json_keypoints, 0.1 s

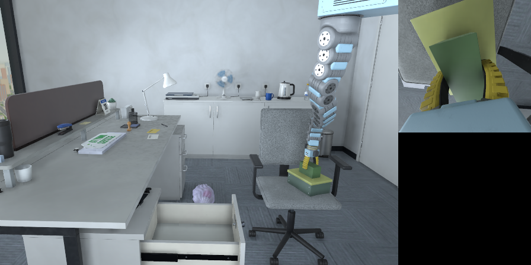R 391 -390 613, 0 0 -100, -29 -96 0, 65. Base. Camera -543 1249 1308, 78 -58 -25, -60 -80 0
{"arm": {"points": [391.1, -390.0, 733.1, 403.4, -348.7, 613.2, 378.8, -430.6, 613.0]}, "base": [0.0, 0.0, 0.000]}

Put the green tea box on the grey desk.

{"arm": {"points": [393.0, -389.0, 746.1, 404.8, -349.7, 626.2, 381.4, -427.6, 626.0]}}
